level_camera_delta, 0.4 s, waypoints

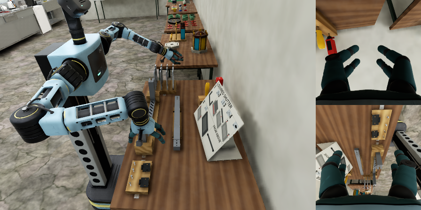R -86 551 545, 3 95 31, -100 0 9, 112, tips 19 -66 131, 19 66 131, -19 66 131, -19 -66 131. L 124 595 1403, 82 54 19, -7 -25 97, 40, tips 19 28 131, 19 -28 131, -19 -29 131, -19 29 131. Base. Camera 892, -4 59 81, 100 8 0

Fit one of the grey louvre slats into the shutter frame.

R500500500500500500500 L471540518445386519501t500501501i500500501m500500501r500500501 B500500500
